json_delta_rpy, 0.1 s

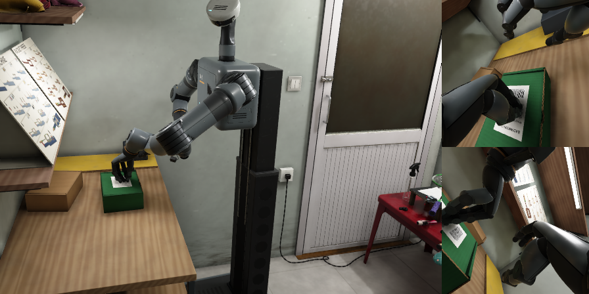R 381 -236 166, 65 -50 -58, 70 8 71, 67, tips 16 5 123, 27 88 124, 6 88 124, -13 40 67. L 438 -111 89, -6 5 -100, -61 79 7, 0, tips 15 -39 123, 24 -48 124, 6 -50 124, -13 -51 121. Base. Camera 635 1492 807, -34 -88 -34, -94 35 4

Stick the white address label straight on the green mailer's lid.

{"left": {"position": {"x": 0.1, "y": -0.1, "z": -2.8}, "thumb": {"thumb_x": -1.1, "thumb_y": 1.1, "thumb_z": 0.2}}}
